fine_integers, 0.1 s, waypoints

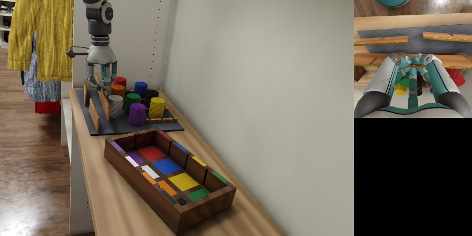R 454 303 99, 8 -5 -100, 77 63 3, 6, tips 0 -13 145, 11 -5 145, 5 10 145, -5 7 143, -11 -2 145. Base. Camera 358 -755 503, 32 85 -42, 95 -28 16
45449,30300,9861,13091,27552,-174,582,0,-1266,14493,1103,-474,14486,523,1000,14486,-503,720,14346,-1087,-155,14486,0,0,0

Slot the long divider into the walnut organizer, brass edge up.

48127,21957,14884,13165,27476,-167,0,-100,135,13592,-498,727,13186,-465,-628,13269,496,-691,13145,1012,145,13086,-50,-50,0
